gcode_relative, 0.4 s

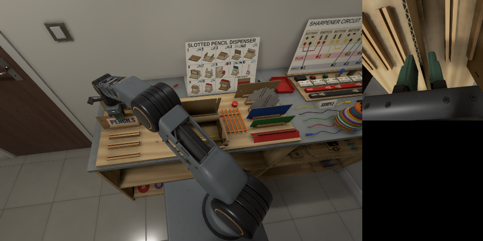R 524 377 120, 0 0 -100, 100 0 0, 20. Base. Head -8 55. Camera 11 156 752, 57 -8 -82, -14 -99 0

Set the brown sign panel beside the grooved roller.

G91 G1 X-0.1 Y0.0 Z-10.7 A0.0 B0.0 C0.0 S0.3
